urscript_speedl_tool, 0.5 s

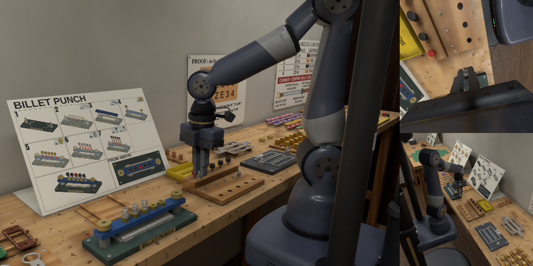R 10 316 816, 0 100 1, 74 1 -67, 12. Base. Camera 413, 1 26 97, 100 -3 0

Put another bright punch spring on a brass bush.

speedl(in_tool([-0.236, 0.007, -0.027, 0.00, 0.00, 0.00]), a=5)
rq_move(255)
set_base([0.000, 0.000, 0.000])
